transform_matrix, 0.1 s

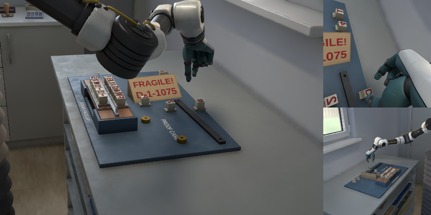R 457 -553 126, 0 0 -100, 98 -21 0, 18, tips 15 24 124, 15 71 125, 6 44 74, -9 41 66, -21 40 59. Base. Camera -733 -689 548, 90 17 -41, 20 -98 5
matrix: 0.208 0.978 0.001 0.457 0.978 -0.208 -0.002 -0.553 -0.001 0.001 -1.000 0.126; gripper: 0.018; thumb: 0.015 0.024 0.124; index: 0.015 0.071 0.125; middle: 0.006 0.044 0.074; ring: -0.009 0.041 0.066; little: -0.021 0.040 0.059
base: 0.000 0.000 0.000

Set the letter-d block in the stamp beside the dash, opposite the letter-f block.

matrix: 0.391 0.920 0.001 0.459 0.920 -0.391 -0.001 -0.559 0.000 0.001 -1.000 0.113; gripper: 0.028; thumb: 0.015 0.017 0.124; index: 0.015 0.076 0.125; middle: 0.006 0.044 0.075
